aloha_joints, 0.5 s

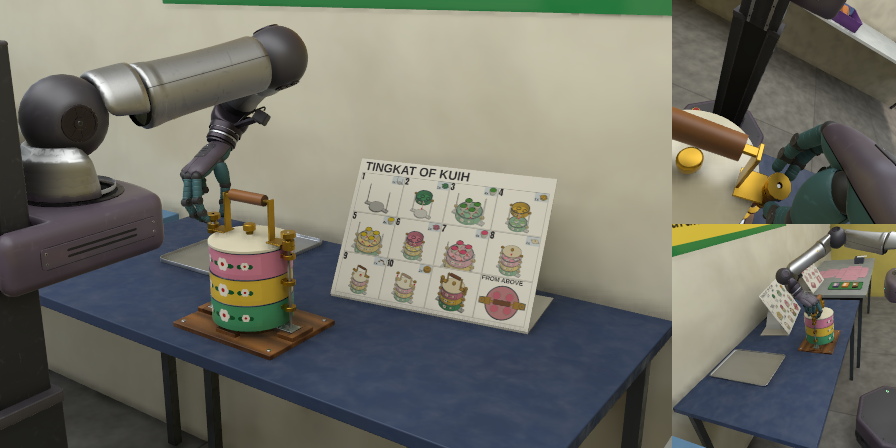R joints 14 81 68 74 134 -96 64, 469 155 211, -2 -17 -99, -99 15 -1, 29, tips 15 24 124, 24 69 126, 6 68 125, -10 42 58, -22 41 52. Torso joints 835. Base. Camera -583 -958 659, 75 58 -30, 61 -79 -1
[0.252, 1.413, 1.183, 1.289, 2.341, -1.684, 1.114, 0.31, 0.015, 0.024, 0.124, 0.024, 0.069, 0.126, 0.006, 0.068, 0.125, -0.010, 0.042, 0.058, -0.022, 0.041, 0.052, 0.835, 0.000, 0.000, 0.000]

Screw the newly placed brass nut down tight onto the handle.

[0.063, 1.272, 1.046, 1.494, 1.999, -1.762, 0.352, 0.30, 0.015, 0.025, 0.124, 0.023, 0.069, 0.126, 0.007, 0.069, 0.125, -0.010, 0.040, 0.065, -0.022, 0.039, 0.059, 0.835, 0.000, 0.000, 0.000]
